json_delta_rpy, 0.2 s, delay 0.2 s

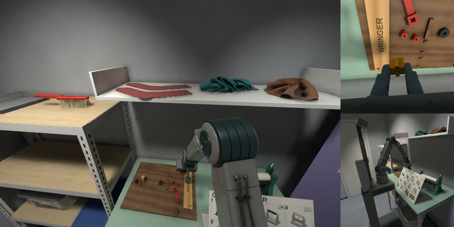R 564 137 163, 38 11 -92, -12 99 7, 23. Base. Camera 15 160 807, 90 10 -42, 11 -99 0

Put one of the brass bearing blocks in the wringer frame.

{"arm": {"position": {"x": -1.7, "y": -52.7, "z": 19.7}, "rotation": {"roll": -2.1, "pitch": 1.6, "yaw": -0.3}, "grip": 0.00}}
